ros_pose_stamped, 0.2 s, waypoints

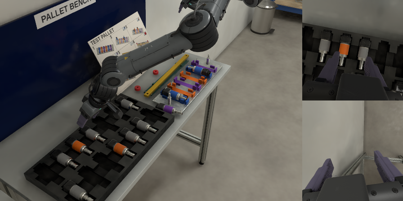R 229 -515 149, 25 -35 -90, -93 19 -33, 94. L 493 584 172, 47 -13 -87, -35 -93 -6, 58. Base. Camera 87 1380 948, 15 -77 -63, -98 -20 0
right_pose: {position: {x: 0.2294, y: -0.5153, z: 0.1488}, orientation: {x: 0.598, y: -0.771, z: 0.220, w: 0.011}}
right_gripper: {position: 0.0940}
left_pose: {position: {x: 0.4935, y: 0.5844, z: 0.1719}, orientation: {x: 0.950, y: -0.181, z: 0.253, w: 0.018}}
left_gripper: {position: 0.0575}
base: {forward: 0.0000, left: 0.0000, turn_left: 0.000}

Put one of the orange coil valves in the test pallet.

right_pose: {position: {x: 0.2293, y: -0.5153, z: 0.1488}, orientation: {x: 0.598, y: -0.771, z: 0.220, w: 0.011}}
left_pose: {position: {x: 0.5088, y: 0.6105, z: 0.1738}, orientation: {x: 0.948, y: -0.178, z: 0.258, w: 0.044}}
base: {forward: 0.0000, left: -0.0001, turn_left: 0.000}
